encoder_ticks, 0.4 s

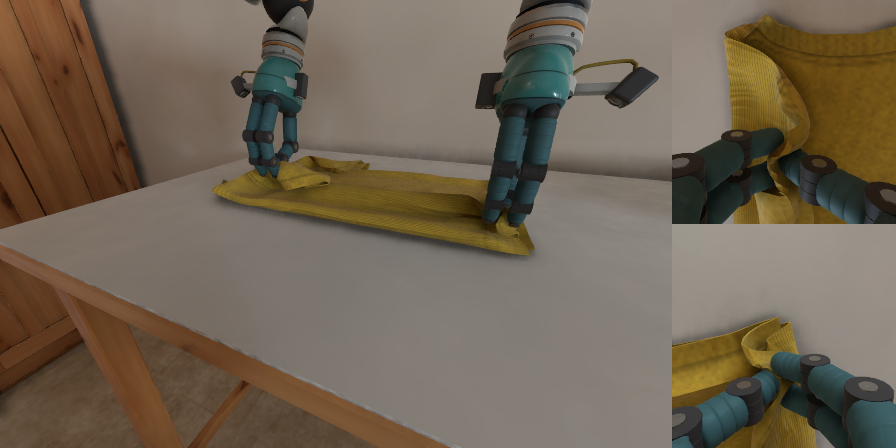R joints 115 36 -85 76 112 -89 -114, 488 -16 839, -31 0 -95, -95 6 31, 0, tips 0 -9 144, 12 0 146, -12 4 146. L joints 126 66 -117 82 -56 80 29, 515 291 846, -31 0 -95, 95 0 -31, 0, tips 0 5 141, 12 -8 145, -12 -8 145. Torso joints 392. Base. Head 24 26. Camera 181 37 948, 82 37 -44, 41 -91 0
3352,2459,1078,2916,3321,1039,753,0,0,-9,144,12,0,146,-12,4,146,3485,2801,716,2976,1414,2963,2373,0,0,5,141,12,-8,145,-12,-8,145,392,0,0,2048,2321,2342

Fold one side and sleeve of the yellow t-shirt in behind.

3340,2441,1077,2872,3327,1029,738,0,0,19,127,12,-23,132,-12,-19,133,3464,2782,719,2943,1420,2966,2357,0,0,-14,130,12,12,135,-12,11,135,392,0,0,2048,2321,2342
